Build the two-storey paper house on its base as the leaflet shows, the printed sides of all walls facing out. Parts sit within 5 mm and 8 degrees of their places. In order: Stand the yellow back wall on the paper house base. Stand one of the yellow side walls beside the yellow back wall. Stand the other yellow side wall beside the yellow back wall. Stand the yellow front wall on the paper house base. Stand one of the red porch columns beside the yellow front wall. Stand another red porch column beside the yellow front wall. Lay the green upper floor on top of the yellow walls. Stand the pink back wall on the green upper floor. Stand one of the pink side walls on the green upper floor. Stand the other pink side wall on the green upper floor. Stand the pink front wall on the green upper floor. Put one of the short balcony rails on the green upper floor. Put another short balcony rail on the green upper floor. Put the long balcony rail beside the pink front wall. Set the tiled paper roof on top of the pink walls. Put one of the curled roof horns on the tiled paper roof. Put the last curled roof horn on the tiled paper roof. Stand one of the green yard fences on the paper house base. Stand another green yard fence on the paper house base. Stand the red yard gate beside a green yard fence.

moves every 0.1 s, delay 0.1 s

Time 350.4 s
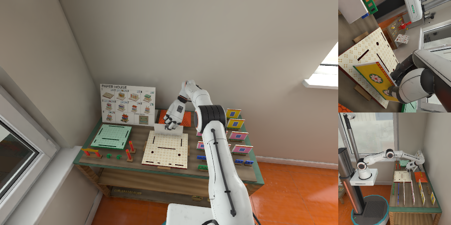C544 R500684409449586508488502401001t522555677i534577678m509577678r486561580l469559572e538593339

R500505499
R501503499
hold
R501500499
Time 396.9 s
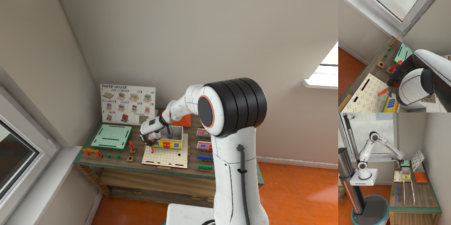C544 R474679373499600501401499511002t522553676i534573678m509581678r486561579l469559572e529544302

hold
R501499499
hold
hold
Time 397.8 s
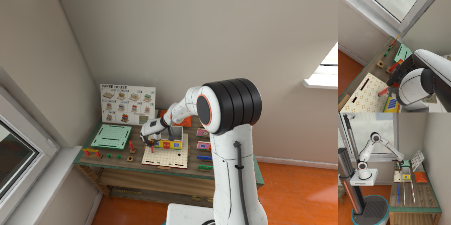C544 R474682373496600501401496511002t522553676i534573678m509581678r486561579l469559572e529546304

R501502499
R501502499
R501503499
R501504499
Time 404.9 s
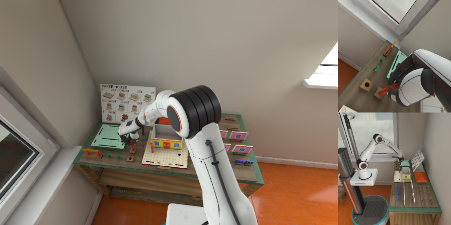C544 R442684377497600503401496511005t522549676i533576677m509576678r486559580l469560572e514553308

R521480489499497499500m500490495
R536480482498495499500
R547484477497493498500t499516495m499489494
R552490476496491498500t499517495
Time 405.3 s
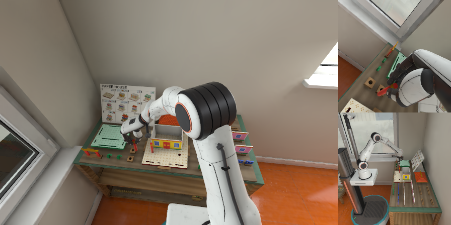C544 R450676373497600503400497508004t522549676i534575677m510576678r486561579l469560572e520547302

R556494479496492498500
R559497485497495498500
R560498493498499498500
R562500500498502498500
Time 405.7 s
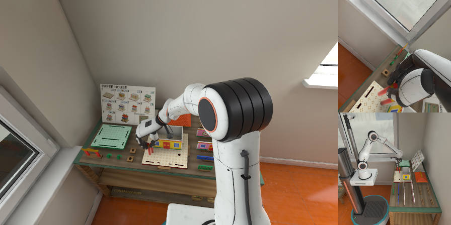C544 R474673365498600500400498497004t522550676i534575677m509576678r486561579l469560572e530541297

R562501504499505499500
R560503506500507499500
R559507507500508499500
R551510505500506499500
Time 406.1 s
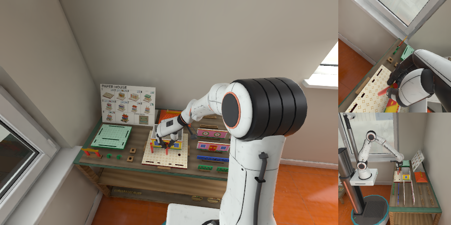C544 R500674366498600500400498504004t522550676i534575677m509576678r486561579l469560572e540539295

R537510502499504498500
R524508500
R511504500500501498500
hold
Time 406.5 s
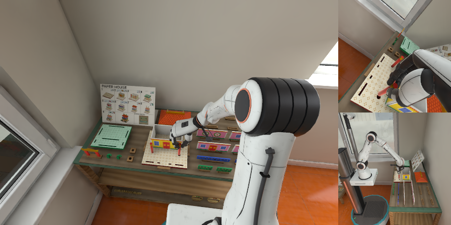C544 R517678367498600500401498511004t522550676i534575677m509576678r486561579l469560572e546540297

hold
R498504501501500499500
R497508503502500500500
R498506502
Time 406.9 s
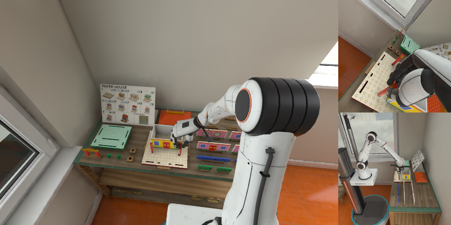C544 R518679368500600500401500512004t522550676i534575677m509576678r486561579l469560572e546541298

hold
hold
hold
R501501499500500501500t498516495m499489494
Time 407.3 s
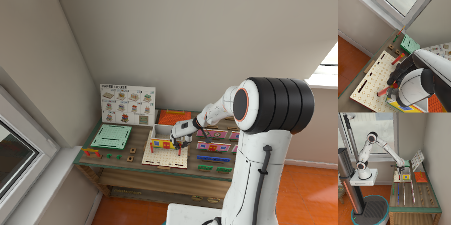C544 R517681369499600501401499512004t522550676i534575677m509576678r486561579l469560572e546541299

R501503500
R500503500500500501500
R500503499
R501503499
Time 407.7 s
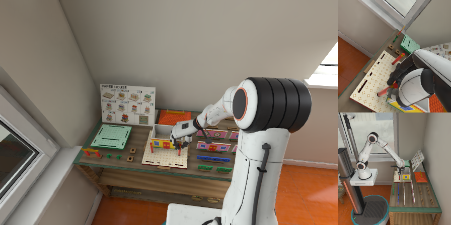C544 R517682369498600501401498512004t522550676i534575677m508575678r486561579l469560572e546542300

R501503499
R500502499
R500503499
R500503499
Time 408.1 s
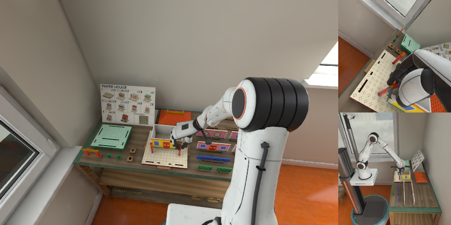C544 R517684369498600501401498512004t522550676i534575677m508575678r486561579l469560572e546543301

R501503499
R501503499
R500503499
R500502499
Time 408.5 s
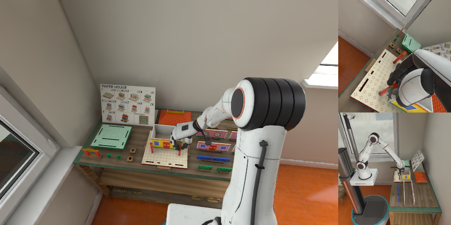C544 R517686369498600501401498511004t522550676i533575677m508575678r486561579l469560572e546543302

R501499499
hold
hold
hold
hold
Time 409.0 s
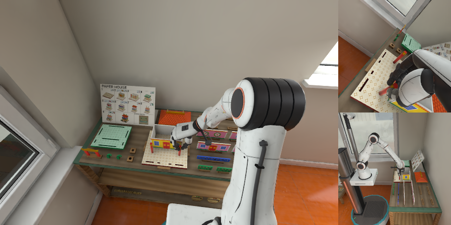C544 R517685369498600501401498512004t522550676i533575677m508575678r486561579l469560572e546544302

hold
R500499499t497514496i499496499m500490495
R500498499t499506498i499498499m500496498
Rt501500500i500501500m499500500
Rt500499500m499501500
Rt500499500i500502500m500502500
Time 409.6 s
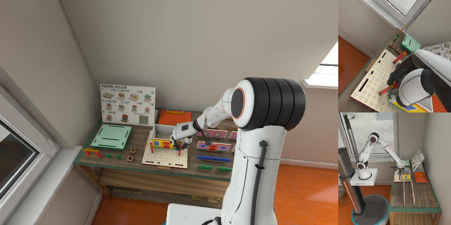C544 R517685369498600501401498511006t522549676i533576677m508576678r486561579l469560572e546543302

Rt500498500i500502500
Rt500496500i500505500m500505500r500500501l500500501
Rt500493500i501512500m500513499r500496504l500499502
Rt499495500i500510501m501511500r500497509l501497507
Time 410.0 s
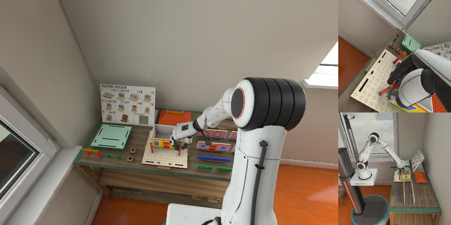C544 R517685369498600501401498512012t522546676i534579677m508579678r486561580l469560572e546543302

R500497499t499498500m501505500r500499506l502495507
R500494499t500495500i500507500m500506500r500500504l501498507
R501487499t500489500i500511500m500510500r500500503
R501478499t500484500i500515500m500515500l500501504
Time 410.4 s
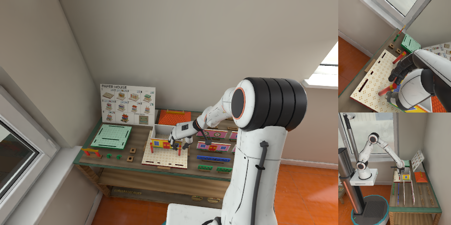C544 R517684369498600501401498512028t521540676i534590678m509591678r486558588l470555580e546543301

R493474502500503499500t500483500i500516500m500516500r500500503
R479475507500509498500t500483500i500517500m500517500r500500503l501500502
R466481512499515496500t500485500i500516500m500516500r500500503
R457487516499519495500t500491500m500510500
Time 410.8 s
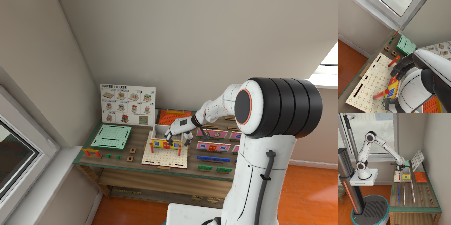C544 R513674371500600501402499518070t521520677i534611678m509611678r486557592l470556584e544539294

R453494517499520495500t500497500
R453497518499519497500
R453499519500518498500
R455500518500517498500
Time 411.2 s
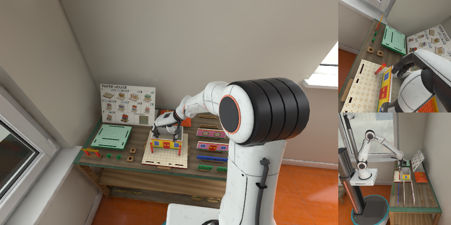C544 R493671378507600496411508546088t521511677i534621678m509621678r486557593l470556585e535538292

R453500519500516499500
R452502519501514501500
R453503519501513501500
R453504520501513501500
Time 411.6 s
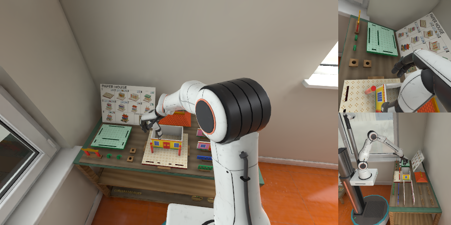C544 R473672387508599492425511565088t521512677i534621678m509621678r486557593l470556585e526542297

R454505520501512502500
R455506519501512502500
R455507518501512501500
R455508518501512500500
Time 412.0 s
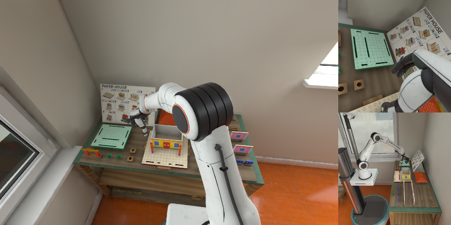C544 R453674395505599489439512578088t521512677i534621678m509621678r486557593l470556585e515549304

R455509519501514500500
R455510518501516500500
R453512517502517500500
R452513516503519500500
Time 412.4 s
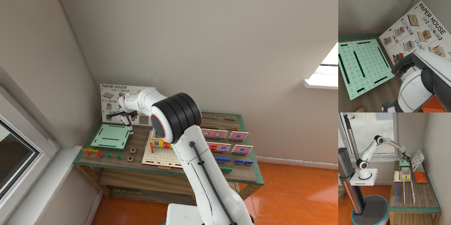C544 R433679404503599486457514589088t521512677i534621678m509621678r486557593l470556585e503562310

R452514512505521500500
R453515508508522500500
R459514504510520500500
R468512501510516499500
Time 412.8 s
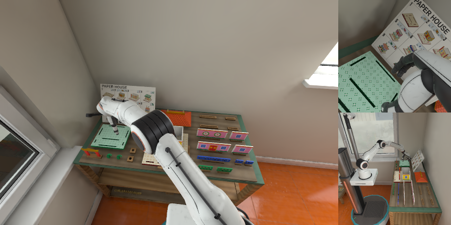C544 R412685409500600490487510599088t521512677i534621678m509621678r486557593l470556585e488580313

R481508499507511499500
hold
hold
hold
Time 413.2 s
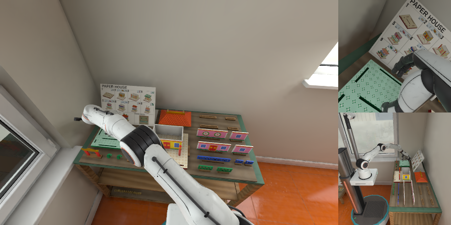C544 R402689410500600499505501600088t521512677i534621678m509621678r486557593l470556585e480592311

hold
R502505500501500500500
R502511501
R502516500
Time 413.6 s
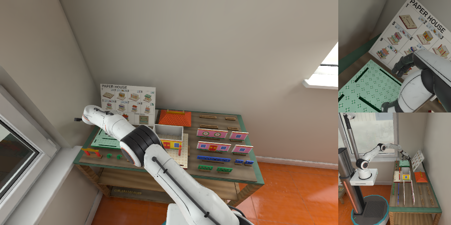C544 R402689411500600500504500600088t521512677i534621678m509621678r486557593l470556585e479592311

R501516500
R501512499
R501508499
R501504499
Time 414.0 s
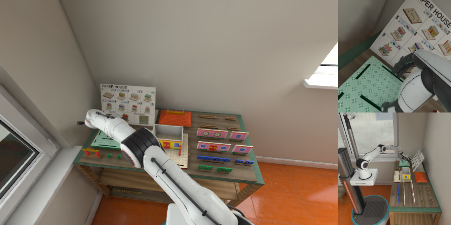C544 R403696411500600500504500600088t521512677i534621678m509621678r486557593l470556585e479596312

R501503499
R501502499
hold
R501502498
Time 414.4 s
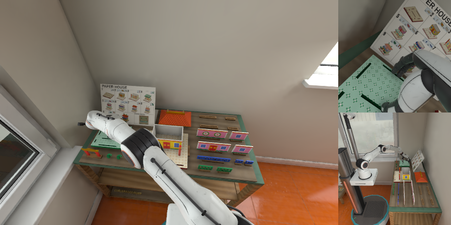C544 R402698411500600501504499600088t521511677i534621678m509621678r486557593l470556585e478597312

hold
Rt501501500
hold
Rt501504500i500497500m500497500
Rt500506500i500495500m500495500
Rm500495500
Rt500501500i500495500m500495500
Ri500495500m500499500
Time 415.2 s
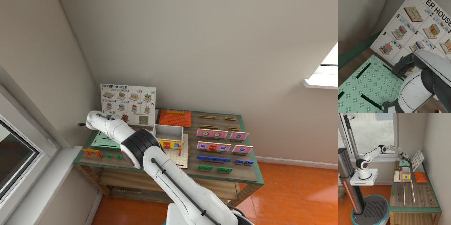C544 R402698411500600501504499600083t521513676i534617678m509619678r486557593l470556585e478597312

Ri500499500
Rt501507500i500498500m500497499r500500499l500500499
Rt501513500i500495500m500494499r500500496l500500496
Rt501517499i499493500m500492499l501500496
Rr500500496l501501496
Rr500500496l501501496
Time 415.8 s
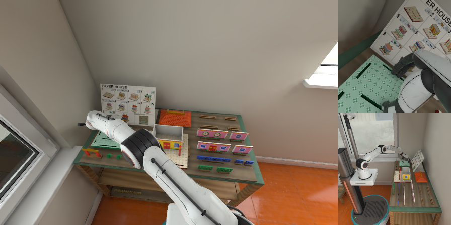C544 R402698411500600501504499600083t521513677i534616678m509618678r486557590l470556581e478597312

Rr500500496
Rr500501496l500501497
R502500499r499501496l500501497
R502494499
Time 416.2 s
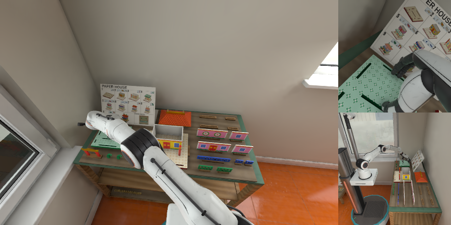C544 R402698411500600501504499600082t521514677i533616678m509619678r486558585l470557577e478597312

R503485499r499501497l500501497
R512471498
R524463496499501500500
R538459495r500502498l500501499
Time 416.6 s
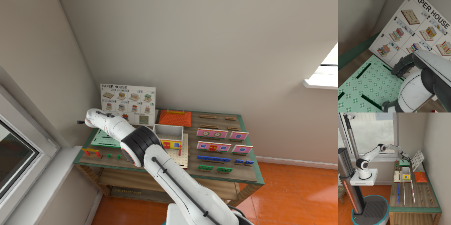C544 R405692411500600501504499600082t521514677i533616678m509619678r486559581l469559573e480591311

R547463493498502500500
R553466493
R556469492497501499500
R557473492
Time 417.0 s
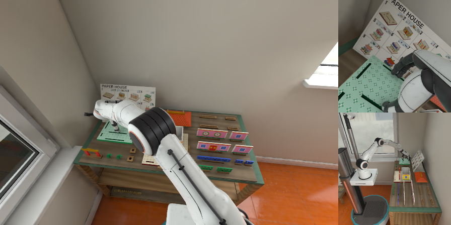C544 R423676409499600500506500600082t521514677i533616678m509619678r486560579l469560572e492568307

R559476491
R561481490
R562485489500499499500
R562490489
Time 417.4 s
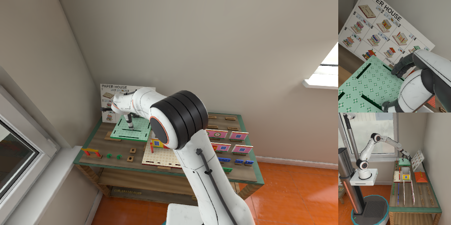C544 R449666405499600499507502600082t521514677i533616678m509619678r486560579l469560572e507551300

R563493488499499498500
R562497489499499498500
R562501491
R562506492500500499500
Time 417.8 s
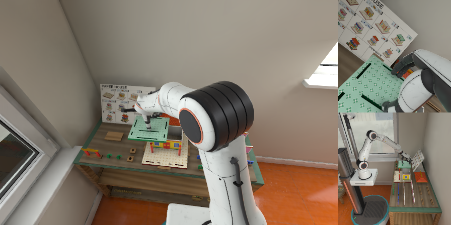C544 R475664400500600499504501600082t521514677i533616678m509619678r486560579l469560572e521541292

R558509493501500500500
R544509495
R529507497
R514504498
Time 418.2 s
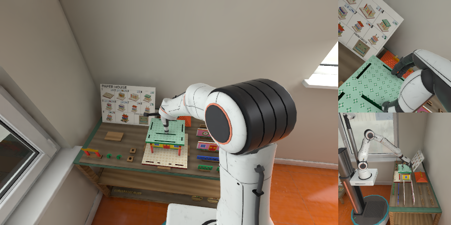C544 R499667398499600500504500600082t520514677i533616678m509619678r486560579l469560572e530537289

hold
hold
hold
R500499499
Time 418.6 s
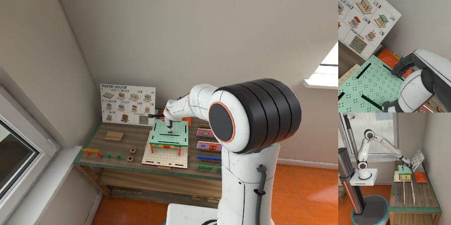C544 R503669397500600500504500600082t520514677i533616678m509619678r486560579l469560572e531537289

R498500499
R496501498
R495501498501500500500
R496501498
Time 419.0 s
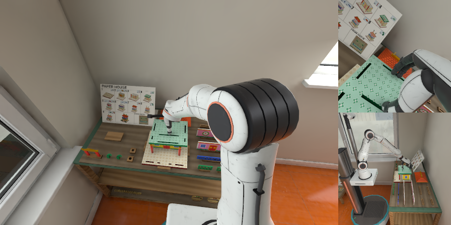C544 R502669397500600500504500600082t520514677i533616678m509619678r486560579l469560572e530537289

R496501497501501501500
R496501497
R496501498
R497502498
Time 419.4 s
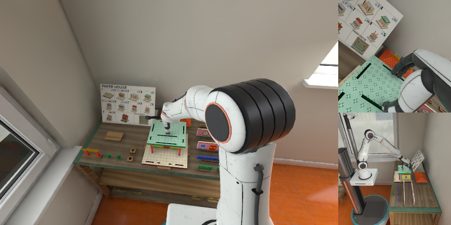C544 R499670397499600501505499600082t520514677i533616678m509619678r486560579l469560572e530537289

R498503498
R500504498
R501505499
R501504499
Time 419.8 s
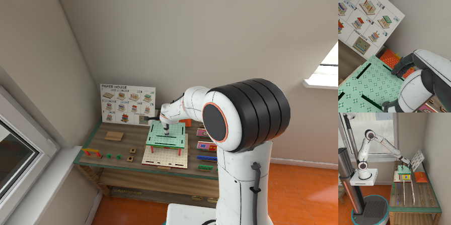C544 R498672396499600501505499600082t520514677i533616678m509619678r486560579l469560572e529538290

R501503499
R501502499
R501502499
R501501499
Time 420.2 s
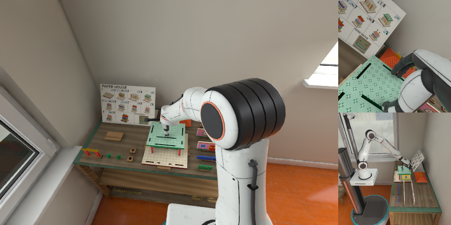C544 R498674396499600501505499600082t520514677i533616678m509619678r486560579l469560572e528539292

hold
hold
Rm500492499r500501500
Rt501511500i500495500m500494499r500499502l501499502
Rt501504500i500500499m500498500r500498505l501497507
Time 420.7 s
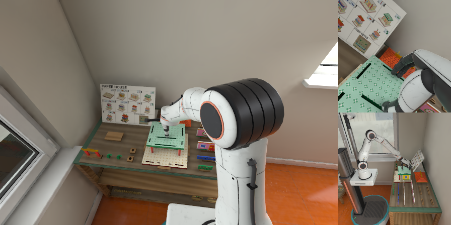C544 R498674396499600501505499600082t520514677i533616678m509619678r486561580l469560572e528539292

Rt501500500i500503500m500501500r500497511
Rt501499500i500504500
Ri500503500r500499506l500500502
Ri500501500r500500503l500500502
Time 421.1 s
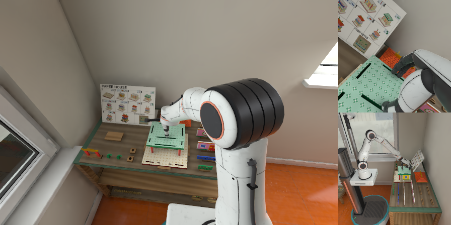C544 R498674396499600501505499600085t521514677i534620678m509620678r486557590l469557579e528539292

R501498499r500500503l500500502
R501496499l501500502
R501495499l501500502
R501493499l501500502
